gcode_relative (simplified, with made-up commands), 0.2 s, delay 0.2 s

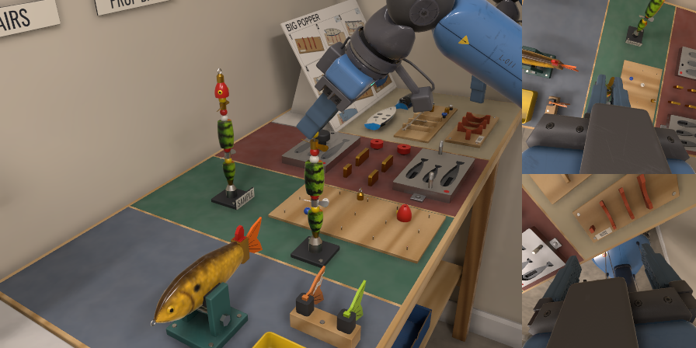R 496 32 122, 0 0 -100, 0 -100 0, 94. L 431 622 226, 57 24 -79, 38 -92 0, 12. Base. Camera -66 1063 489, 73 -51 -46, -59 -80 -6

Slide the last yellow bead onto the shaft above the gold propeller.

T2 G91 G1 X0.0 Y0.0 Z0.0 A0.0 B0.0 C0.0 S22.2
